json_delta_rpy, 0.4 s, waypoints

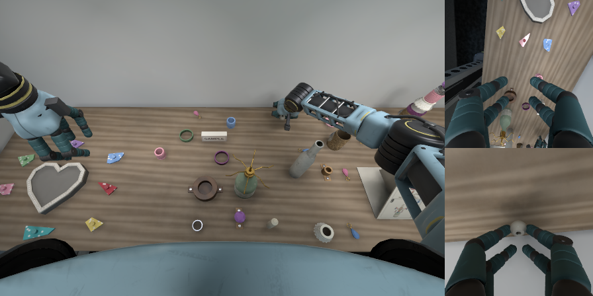R 651 -257 59, 48 -8 -88, 16 99 0, 20, tips 18 -19 131, 19 18 131, -19 13 130, -19 -11 130. L 332 318 331, 1 -1 -100, 98 22 0, 34, tips 19 25 131, 19 -25 131, -19 -25 131, -19 25 131. Base. Head 0 60. Camera 120 1 685, 50 0 -87, 0 -100 0

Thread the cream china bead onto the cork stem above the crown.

{"right": {"position": {"x": 0.4, "y": -0.5, "z": 4.8}, "rotation": {"roll": 0.0, "pitch": 0.1, "yaw": 0.0}, "grip": 0.05, "thumb": {"thumb_x": 0.0, "thumb_y": 4.2, "thumb_z": -1.5}, "index": {"index_x": 0.0, "index_y": -6.8, "index_z": -2.4}, "middle": {"middle_x": 0.0, "middle_y": 0.2, "middle_z": 0.1}, "ring": {"ring_x": 0.0, "ring_y": -0.4, "ring_z": 0.5}}, "left": {"position": {"x": 0.4, "y": 0.1, "z": -0.2}, "thumb": {"thumb_x": 0.0, "thumb_y": 0.6, "thumb_z": -0.1}, "index": {"index_x": 0.0, "index_y": 0.6, "index_z": -0.1}, "middle": {"middle_x": 0.0, "middle_y": 0.2, "middle_z": -0.4}, "ring": {"ring_x": 0.0, "ring_y": -0.4, "ring_z": -0.4}}, "base": {"forward": -0.1, "left": 0.0, "turn_left": 0.0}, "head": {"pan": 0.0, "tilt": -0.1}}
